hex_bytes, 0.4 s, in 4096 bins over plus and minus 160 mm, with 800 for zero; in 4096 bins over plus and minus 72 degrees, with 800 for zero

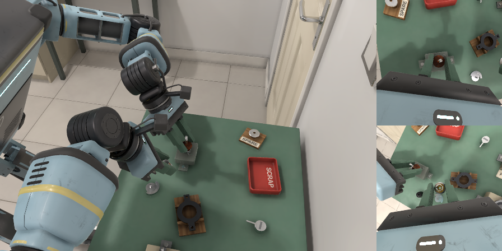R -54 552 400, 51 82 25, 45 0 -89, 28. L -13 611 508, 49 82 -29, -51 0 -86, 28. Base. Camera 662, -1 73 68, 100 1 0

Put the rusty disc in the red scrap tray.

800800800800800800FFF8B27FD702800800800FF8800800800
